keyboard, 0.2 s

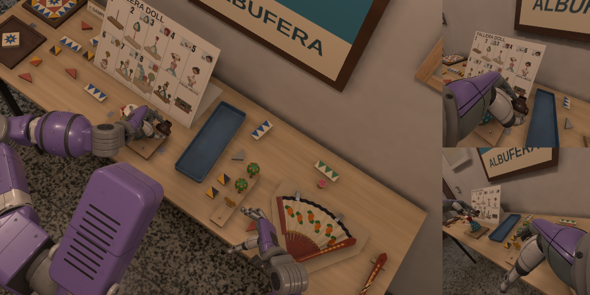R 121 1227 375, -66 71 25, 35 0 94, 96, tips 15 -12 123, 21 106 124, 4 106 125, -13 107 122. L -97 1210 670, 64 77 6, 10 0 -100, 20, tips 15 -22 124, 15 -69 125, 6 -45 63, -10 -43 56. Base. Camera 1383, 5 89 45, 100 -6 0

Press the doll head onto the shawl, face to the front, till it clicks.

L> a34 r15 w28 x15
